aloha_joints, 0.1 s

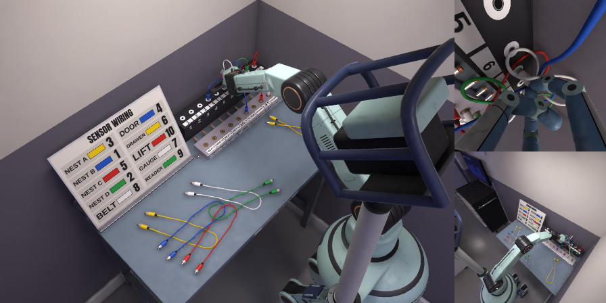R joints 7 48 75 -80 26 105, 735 -210 120, 58 -53 -62, 43 -45 78, 15, tips 0 28 100, 7 5 142, -7 5 141. Torso joints 287. Base. Camera -89 673 1240, 41 -43 -80, -72 -70 0
[0.128, 0.833, 1.306, -1.390, 0.462, 1.836, 0.10, 0.000, 0.028, 0.100, 0.007, 0.005, 0.142, -0.007, 0.005, 0.141, 0.287, 0.000, 0.000, 0.000]

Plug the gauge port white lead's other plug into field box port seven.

[0.132, 0.829, 1.292, -1.339, 0.461, 1.780, 0.09, 0.000, 0.028, 0.100, -0.007, -0.002, 0.133, 0.007, -0.002, 0.133, 0.286, 0.000, 0.000, 0.000]
